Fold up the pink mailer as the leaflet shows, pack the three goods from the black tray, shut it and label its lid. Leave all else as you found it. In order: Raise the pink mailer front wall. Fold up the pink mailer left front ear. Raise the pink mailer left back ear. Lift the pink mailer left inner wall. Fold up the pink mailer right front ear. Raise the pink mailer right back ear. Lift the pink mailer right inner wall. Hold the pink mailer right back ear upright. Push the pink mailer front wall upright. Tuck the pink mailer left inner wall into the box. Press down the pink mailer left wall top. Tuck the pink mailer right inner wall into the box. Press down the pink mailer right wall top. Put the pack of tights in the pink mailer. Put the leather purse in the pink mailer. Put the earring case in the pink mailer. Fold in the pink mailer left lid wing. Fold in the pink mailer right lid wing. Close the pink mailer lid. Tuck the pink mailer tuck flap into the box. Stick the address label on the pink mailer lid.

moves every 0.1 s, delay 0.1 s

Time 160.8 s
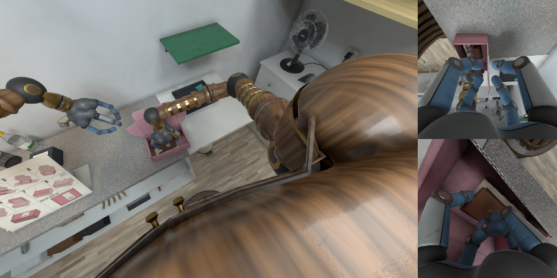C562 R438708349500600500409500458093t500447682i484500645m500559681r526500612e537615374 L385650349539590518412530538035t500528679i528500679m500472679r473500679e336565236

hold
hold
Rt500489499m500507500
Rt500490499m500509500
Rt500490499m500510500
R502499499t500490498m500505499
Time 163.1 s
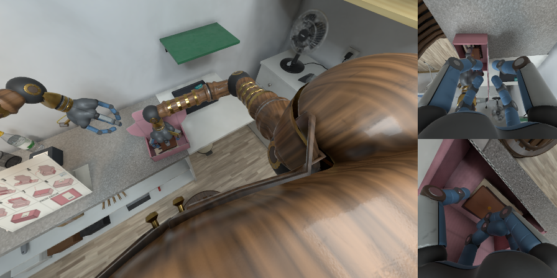C562 R438700349500600500409500458110t500438679i484500645m500567679r526500612e538614374 L385650349539590518412530538035t500528679i528500679m500472679r473500679e336565235

R539465515e539480510
R551480521e551487505
R556492524e557490501
R558497524e558491497
R557498524e557490494
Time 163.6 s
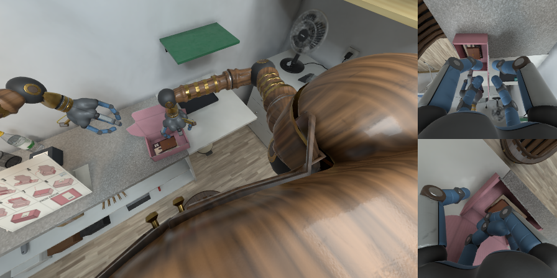C562 R461687359499600500409499458110t500438679i484500645m500567679r526500612e560603378 L385650349539590518412530538035t500528679i528500679m500472679r473500679e336565236

R556499524e555488491
R555500525500500500500e553489487
R552502530502499501500e550488485
R548506535505498502500
R540509542507497503500
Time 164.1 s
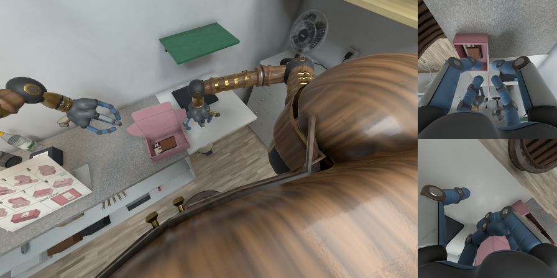C562 R491688375498600503410499457110t500438679i484500645m500567679r526500612e592597372 L385650349539590518412530538035t500528679i528500679m500472679r473500679e335565236

R531512548508496505500
R519512552509496506500
R509510555510496506500e508500495
R499507557511495505500
R493506558511495506500
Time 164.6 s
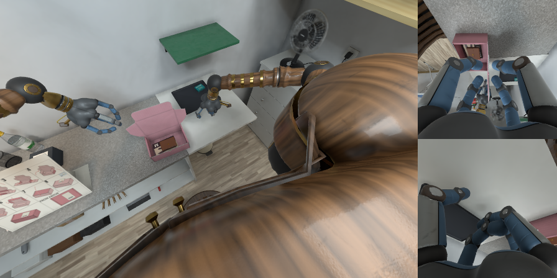C562 R502694404487598517414498450110t500438679i484500645m500567679r526500612e608596364 L385650349539590518412530538035t500528679i528500679m500472679r473500679e335565236

R491506558510496506500
R491505558510496506500
R491504558510496506500e484510506
R490505557510496506500e482509507
R490505557511496507500e480511507
